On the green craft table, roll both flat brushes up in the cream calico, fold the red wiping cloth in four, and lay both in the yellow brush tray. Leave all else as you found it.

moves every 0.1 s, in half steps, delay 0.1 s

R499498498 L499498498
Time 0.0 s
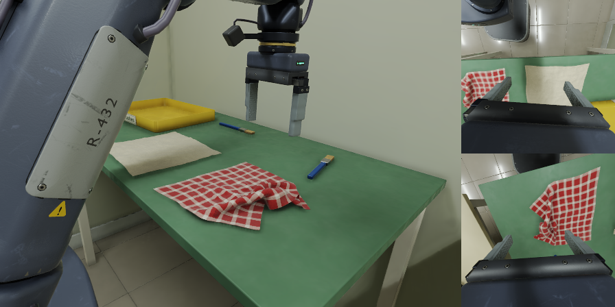C521 R519535378500600500444500583110e482481309 L423532431500600500444500583110e368474375

R499504498 L499504498
R498518496e500518500 L499516498e500518500
R500530496e500532500 L500528496e500534500
R499530498e500536500 L500530496e500536500
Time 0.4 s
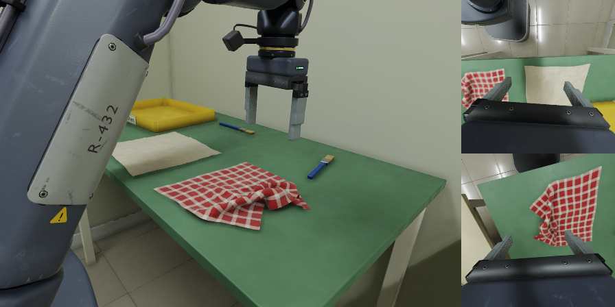C521 R519538378500600500444500583110e483482309 L423535431500600500444500583110e368475375

R499516498e500522500 L499518498e500522500
L499506498
hold
hold
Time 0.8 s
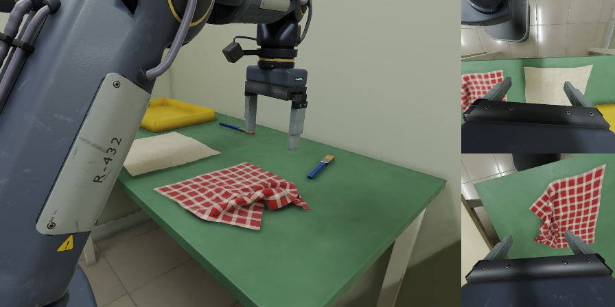C521 R519541378500600500444500583110e482488309 L423538431500600500444500583110e368480375

hold
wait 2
R511502495504498498460 L516502505502508499460
R522506491504496495460 L539506514504518498460
R541512484508492494460 L572512526504530495460
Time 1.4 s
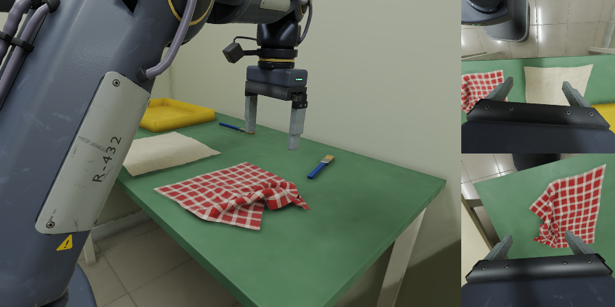C521 R520542378500600501444500583110e483487309 L424538432500600500446500584096e369480376

R555514481513490491500 L596518539506542495460
R563516479514488488500 L609522543507546496500
R563516479514488488460 L612522544509548495500
R563518479514488488460 L613522546511550495500
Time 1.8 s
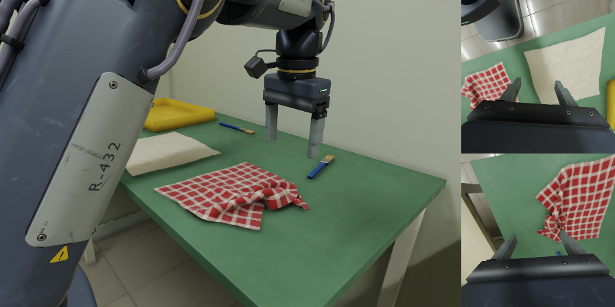C521 R531545375506599509438497579083e485486303 L443542440503600503471498596070e381480387

R565518478513488486473 L613520546511550495500
R565518478513488486500 L616520546511550495500
R565516478512488487500 L614522547512550496500
R564516476512488487500 L611522547513550498500
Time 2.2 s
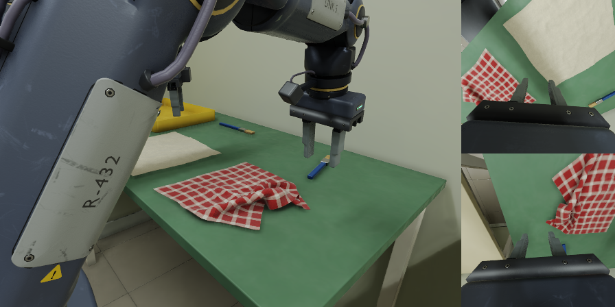C521 R545549371514597519431496572042e489486297 L467547450508599508507492599042e398484400

R564518476513490486500 L614522547513550498500
R563518479512490485500 L613520546514548497500
R565518478512488485500 L616520546514548497500
R563516479512488485500 L611520547515548499500
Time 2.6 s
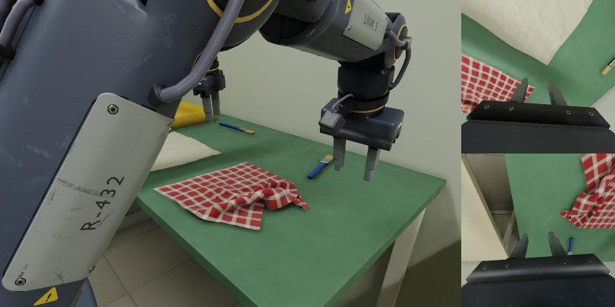C521 R558553366521593529425497566042e493487292 L491552460513598512541484590042e417494410

R561514478511490486500 L606520545513546500500
R544512484508492489500 L581514535511534499500
R529508490505496493500 L553508525508522498500
R512502494503498496500 L523500511506512499500
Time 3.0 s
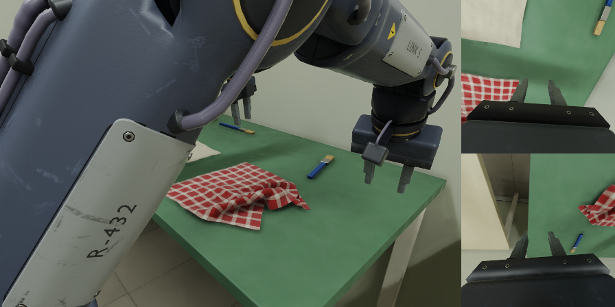C521 R571557363527589537420499560042e497490288 L513557468517597515567477571042e439511415

hold
hold
L497500499
hold
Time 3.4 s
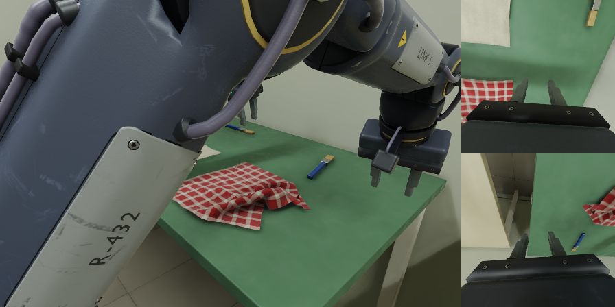C521 R573557362528588539419500559042e498490288 L516557470518597517570475567042e443515415

hold
R497498499 L496498497
hold
hold
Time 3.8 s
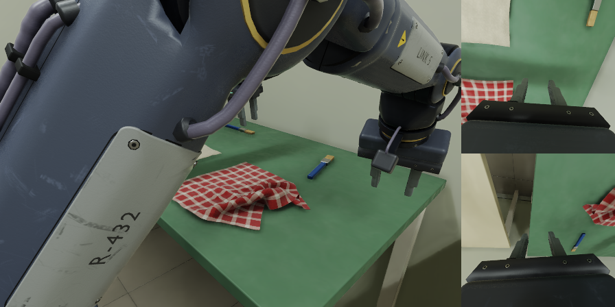C521 R573557362528588539419500559042e498490288 L516557470518597517570475567042e443515415

L496498497
hold
hold
B501503500
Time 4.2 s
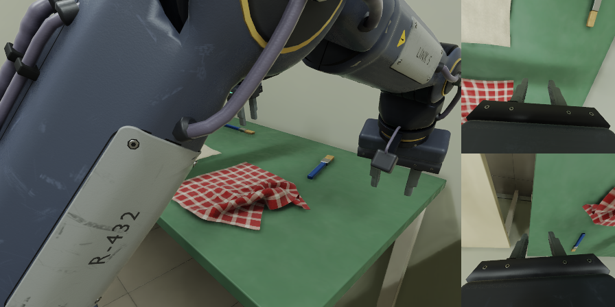C521 R573557362528588539419500559042e498490288 L516557470518597517570475567042e442515415

B505510500
B511521501
B517532501
B521542501
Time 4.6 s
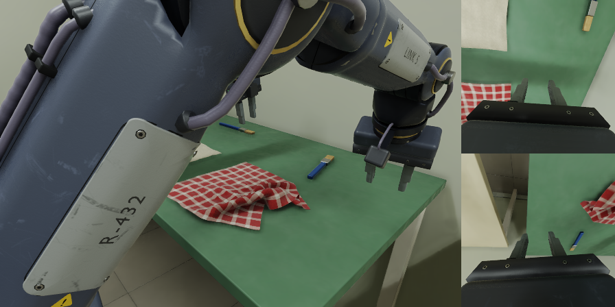C521 R572557368528588539419500559042e498490293 L515556476518597517570475567042e442515420

B525549502
B527554502
B529557502
B531560502
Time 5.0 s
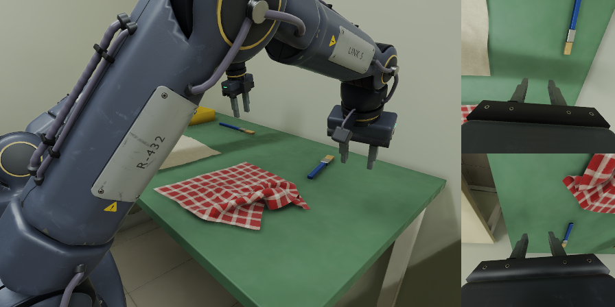C521 R569557393528588539419500558042e495490315 L511557500518597517570475567042e438515442

R496498502 B530558502
B527554502
B525550502
B522543502
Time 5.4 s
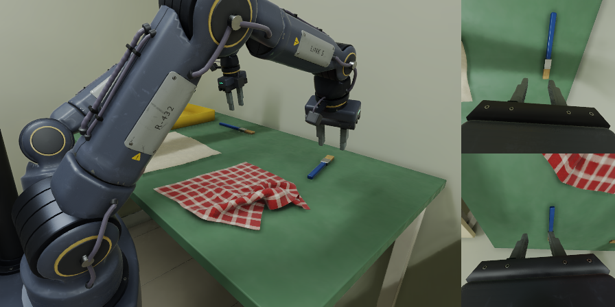C521 R565557421528588539419500558042e492490343 L507557528518597517569475568042e434515469

B517534501
B512524501
B506512500
hold
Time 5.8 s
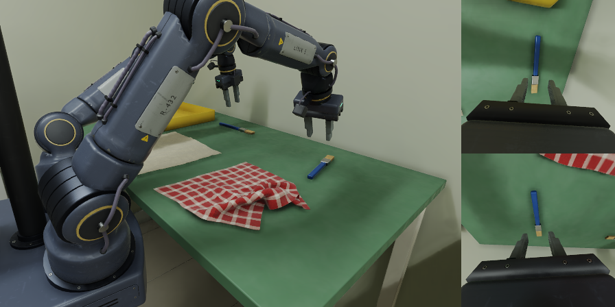C521 R562557436528588539418500558042e489490360 L504557543518597517569475568042e431515486

hold
hold
hold
hold
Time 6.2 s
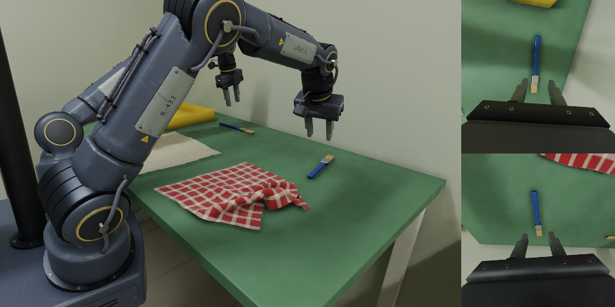C521 R563557436528588539418500558042e489490361 L504557543518597517569475568042e431515487

hold
R499500498 L499500498
R505512504 L499512498
R511528512 L502528499499500503500
R518548522 L505552502496498505500
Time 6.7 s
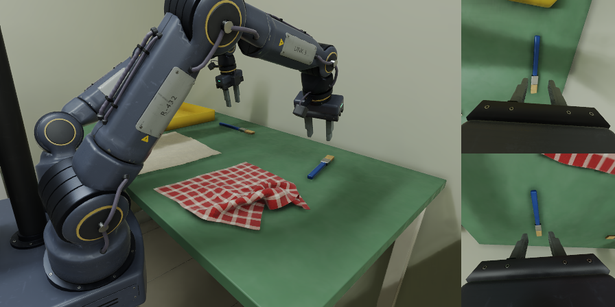C521 R563558436528588539418500558042e490490361 L505558543518597517569475568042e431515487

R524564530500498500500 L511570503496498505500
R525568532 L510572506497498504500
R521562528 L507566505
R513542520 L505548504498500501500
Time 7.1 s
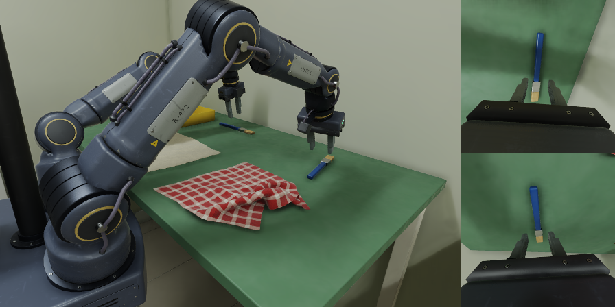C521 R568570442527588539418500557042e496497368 L507571544515598515569479569042e435521489

R506526512 L501530502
R503512505 L500512500
hold
L498498496
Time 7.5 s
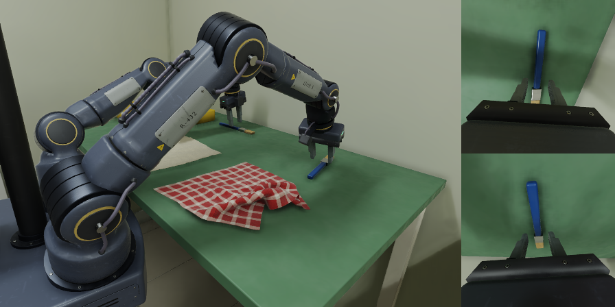C521 R570577445527588539418500557042e499501371 L508579545514598514569480569042e436525490

hold
hold
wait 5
R499500498
R499506498 L499504498
